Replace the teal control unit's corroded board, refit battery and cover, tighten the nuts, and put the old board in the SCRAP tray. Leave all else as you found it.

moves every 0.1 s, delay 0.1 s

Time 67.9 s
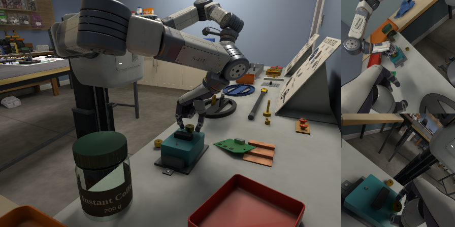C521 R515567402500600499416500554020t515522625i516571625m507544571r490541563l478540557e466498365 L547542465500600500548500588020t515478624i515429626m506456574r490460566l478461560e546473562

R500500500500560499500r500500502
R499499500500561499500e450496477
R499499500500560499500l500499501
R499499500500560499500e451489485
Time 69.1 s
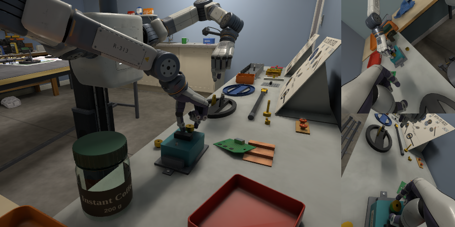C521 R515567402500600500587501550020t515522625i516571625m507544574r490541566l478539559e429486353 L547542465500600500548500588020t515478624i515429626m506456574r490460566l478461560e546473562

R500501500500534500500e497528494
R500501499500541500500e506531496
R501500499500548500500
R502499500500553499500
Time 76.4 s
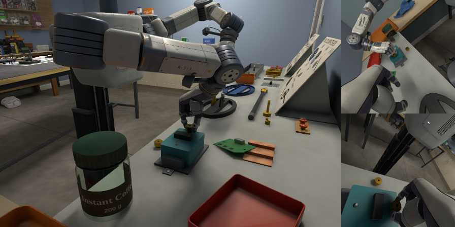C521 R515567402500600501433500574011t515529624i516565626m507545563r490542556l478542551e458504360 L547542465500600500548500588020t515478624i515429626m506456574r490460566l478461560e546473562

R499499500499440500500e533491524
R500500500499440500500t503516495r499501500e526490521
R500499499499440500500e521478520
R500499499500443500500e514479515
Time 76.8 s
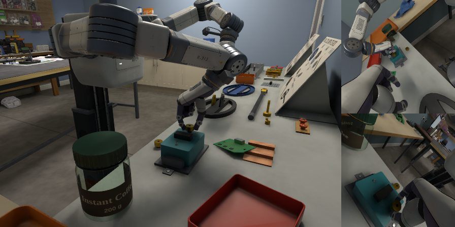C521 R515567403500600500400500503011t516529624i516565626m507545563r490543556l478542551e471500368 L547542465500600500548500588020t515478624i515429626m506456574r490460566l478461560e546473562

R500499499500449500500e508478511
R500499499500463500500e502494503
R500499499500480500500
R500500499500493500500
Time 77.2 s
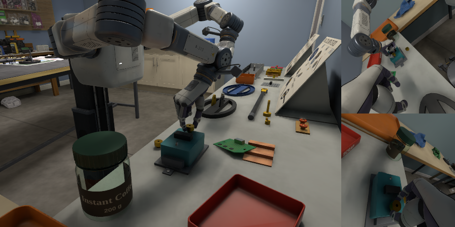C521 R515567402500600500418500443011t516529624i515565626m507545563r490543556l478542551e474494372 L547542465500600500548500588020t515478624i515429626m506456574r490460566l478461560e546473562

R501499499
hold
R500500500500500500500
hold
hold
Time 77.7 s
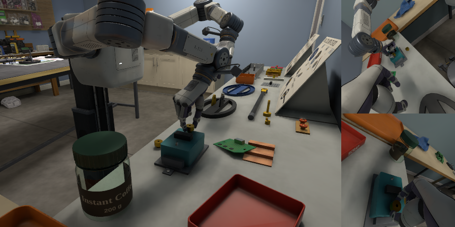C521 R515567402500600500419500441011t516529624i515565626m507545563r490543556l478542551e475494372 L547542465500600500548500588020t515478624i515429626m506456574r490460566l478461560e546473562

hold
Ri502484495
R500500499500502500500t501508498i501492498
R500499499500506500500t500499500i500501500e501494502
R500499499500518500500t500498500i500502500e501491503
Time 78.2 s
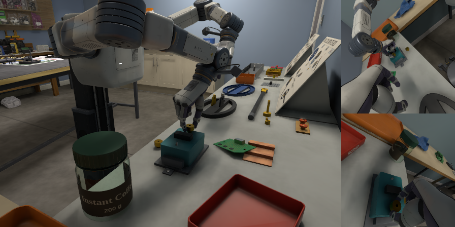C521 R515567402500600500418500443012t516528624i515565626m507545563r490543556l478542551e475494372 L547542465500600500548500588020t515478624i515429626m506456574r490460566l478461560e546473562

R501500500500531500500t500496500i500504500
R500500500500545500500t500495500i500506500m500499503r500499502l500499502e496506495
R500500500500554500500i500504500m500499506r501497504l500499503
R500500499500559500500t500498500m499500506r500498506l501498506e483507484
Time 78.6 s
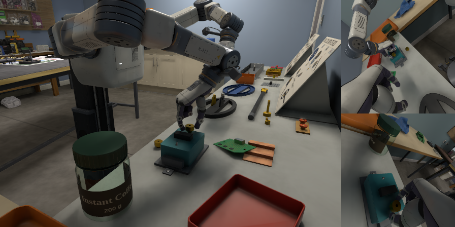C521 R515567402500600499401500485019t515523624i515571626m507544565r490542557l478541552e474494372 L547542465500600500548500588020t515478624i515429626m506456574r490460566l478461560e546473562

R500501499501559500500m499500506r500500504l501499504
R500500499500560500500m500499505r500500503l500500503
R499500500500559500500m500500502r500500502l500500502
R499500500500560499500m500500502r500500502e459503474
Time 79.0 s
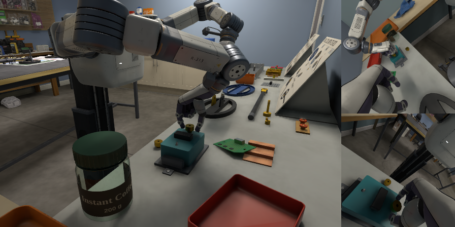C521 R515567402499600500421500561020t515522624i515572626m506543573r490541563l478540557e466497365 L547542465500600500548500588020t515478624i515429626m506456574r490460566l478461560e546473562

R499500500500560499500r500500502
R499500500500560499500r500500502l501500501e450495477
R500499500500560500500m500500501
R500499500500560499500e451489485
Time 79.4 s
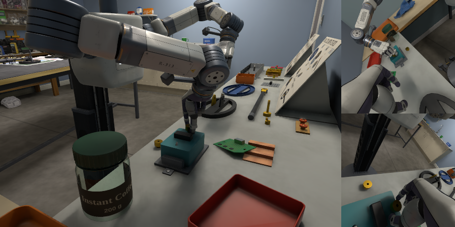C521 R515567402500600499490501600020t515522624i515572626m506544574r490540565l479540559e449498356 L547542465500600500548500588020t515478624i515429626m506456574r490460566l478461560e546474562

R500500500500558499500l500499501
R499500501500550499500e466480495
R499500501500542499500
R499499501500537499500
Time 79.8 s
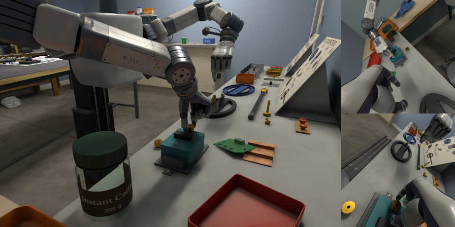C521 R515567402499600500560501580020t515523624i515572626m506543574r490540566l479539560e433493353 L547542465500600500548500588020t515478624i515429626m506456574r490460566l478461560e546474562

R500500501500534500500
R499500501500530500500e500474507
R499500502500528500500e499489503
R499500501500527500500e495508497
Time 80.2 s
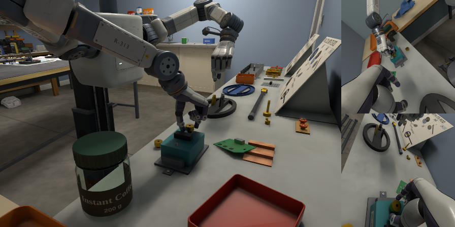C521 R515567402500600500588501547020t515522624i515572626m506543574r490541566l479539560e430482355 L547542465500600500548500588020t515478624i515429626m506456574r490460566l478461560e546473562

R500500500500530500500e495525493
R501500499500537500500e498536491
R501500499500543500500e508540494
R501500499500551499500
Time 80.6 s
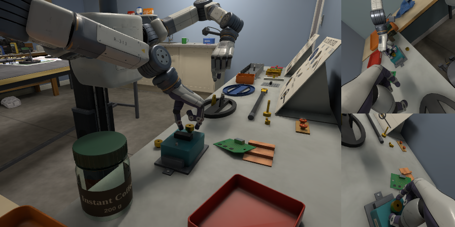C521 R514567402499600500600501505020t515522624i515572626m506543574r490541566l479539560e428489353 L547542465500600500548500588020t515478624i515429626m506456574r490460566l478461560e546473562

R501499500500556499500
R502499501499559500500
R502500501499560501500e563500521
R501501500499560501500e561498525
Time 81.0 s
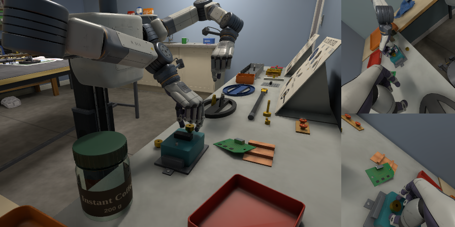C521 R515567402500600501577500436020t515522624i515572626m506543574r490541566l479539560e441497354 L547542465500600500548500588020t515478624i515429626m506456574r490460566l478461560e546473562

R500501500499560501500e556497529
R499501501500561501500e550485532
R500500501500560501500e544473536
R500499500499548501500e530473528
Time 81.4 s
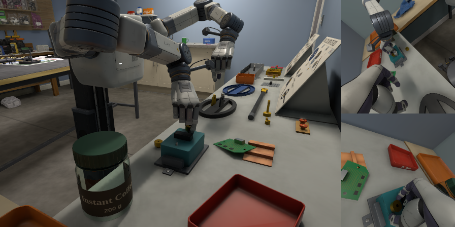C521 R515567402501600501507501400020t515522624i515572626m506543574r490541566l479539560e463496363 L547542465500600500548500588020t515478624i515429626m506456574r490460566l478461560e546473562

R500499500499530501500e517483518
R499500500500517501500e509491510
R500500499501513501500e506491508
R500500500501512501500e505491507
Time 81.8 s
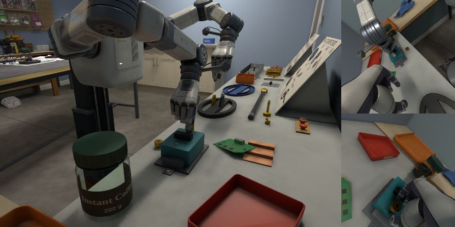C521 R515567402500600500467500406020t515522624i515572626m506543574r490541566l479539560e471488371 L547542465500600500548500588020t515478624i515429626m506456574r490460566l478461560e546473562

R501500500500512500500
R500499501500511500500
R499501500500512500500e504497505
R499501503501511501500e508479516
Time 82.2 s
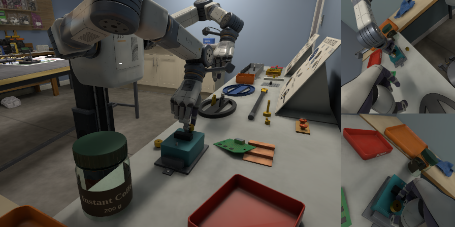C521 R515567403500600500453500412020t515522624i515572626m506543574r490541566l479539560e473487373 L547542465500600500548500588020t515478624i515429626m506456574r490460566l478461560e546473562

R499502503500511502500e514444542
R500499500500518501500e515434557
R501497497499529500500e514441565
R502497498500527499500e510467548
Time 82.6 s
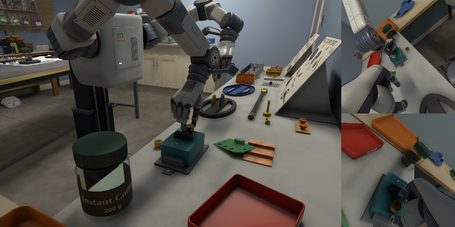C521 R514567403499600500435500424020t515522624i515572626m506543574r490541566l479539560e478470386 L547542465500600500548500588020t515478624i515429626m506456574r490460566l478461560e546473562

R501499498500516499500
hold
hold
hold
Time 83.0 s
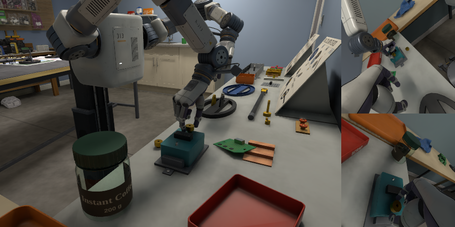C521 R515567402500600500421500438020t515522624i515572626m506543574r490541566l479539560e481462398 L547542465500600500548500588020t515478624i515429626m506456574r490460566l478461560e546473562

hold
Rt500501500i500498500
Rt500505500i500494500
Ri500494500
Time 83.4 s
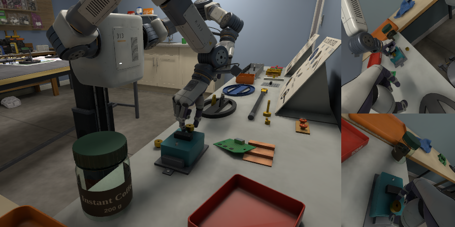C521 R515567402500600500421500438019t515523624i515571626m506543574r490541566l479539560e481462398 L547542466500600500548500588020t515478624i515429626m506456574r490460566l478461560e546473562

R500500500t500504500i500494500
Rt500504500i500494500
Rt500501500i500497499
Rt500507498i501491497m500500498r500500499l500501499
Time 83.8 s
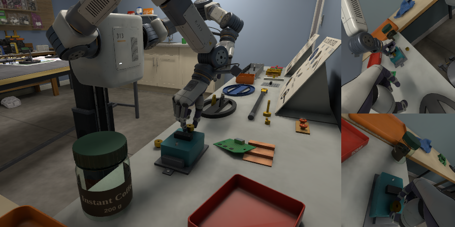C521 R515567402500600500421500438012t515527625i515565626m506544574r490541566l479539560e481462398 L547542465500600500548500588020t515478624i515429626m506456574r490460566l478461560e546473562

Rt501514496i502485495m500500497r500500497l501500497
Rt501516495i503482494m500500497l501500497
R500500501500491500500m500500497r500500497l501501497e498501496
R500500501500476500500t501516495i503482494m500500497r500500497l501500497e494505485
R500500501500460500500m500500497l500500498e488511470
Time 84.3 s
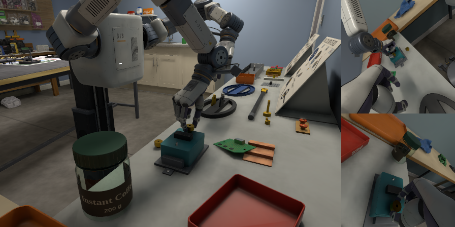C521 R515567402500600500423500436010t515529624i516564626m506544571r490540563l479539556e481462398 L547542465500600500548500588020t515478624i515429626m506456574r490460566l478461560e546473562

R500500501500448500500m500500497r500500497l500500498e483519457
R500500501500442500500e477527448
R500500502501440499500t501515496m500500497r500501497l500501498e470535444
R501499502501440499500e464528450
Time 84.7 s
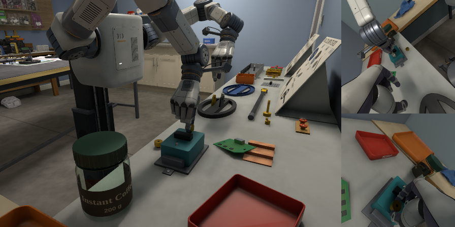C521 R515567402499600500476500403010t516529624i516565626m507544567r490540559l479540554e474468383 L547542465500600500548500588020t515478624i515429626m506456574r490460566l478461560e546473562

R501499502500439499500m500500497l500501498e458524454
R500499502500439499500m500501498r500501499e450522457
R500499502500438499500e441525457
R500499502501439499500e435527462
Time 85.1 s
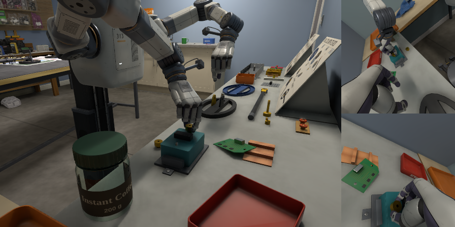C521 R515567402499600500554500416010t514529624i516565626m507544564r490541557l478541552e458479365 L547542465500600500548500588020t515478624i515429626m506456574r490460566l478461560e546473562

R499499501501439499500m500500499r499501499l500501499
R499499501500444499500
R499499501500450499500e465496493
R499500502500455500500
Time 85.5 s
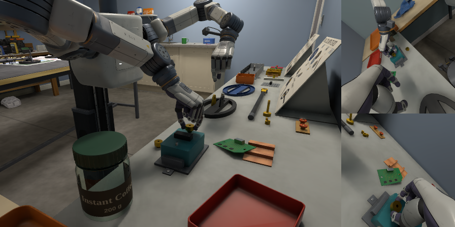C521 R515567402500600500598500480011t514529624i516565626m507545563r490542556l478542551e435486354 L547542465500600500548500588020t515478624i515429626m506456574r490460566l478461560e546474562

R499499502501461500500
R500499501501468500500
R500499500500472500500t504516495e500498501
R500499500500473500500e497517495
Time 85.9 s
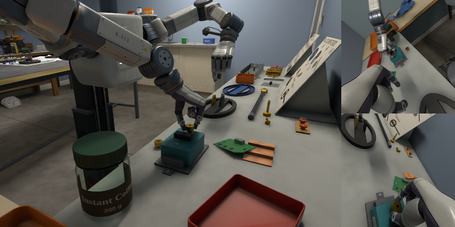C521 R515567403500600500595500532011t513529624i516564625m507545562r490543556l478542550e430481355 L547542465500600500548500588020t515478624i515429626m506456574r490460566l478461560e546473562

R500500501500471500500e495535490
R500500501500466500500e498543490
R500499501500461500500e505545493
R500499500501457500500
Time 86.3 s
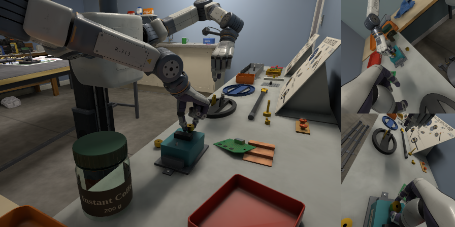C521 R515567403500600499575501566011t515528624i516564625m507545562r490543556l478542550e429491352 L547542465500600500548500588020t515478624i515429626m506456574r490460566l478461560e546473562

R500499500501449500500
R500499501500443500500
R500499501500439499500
R500499500500439500500e551508518
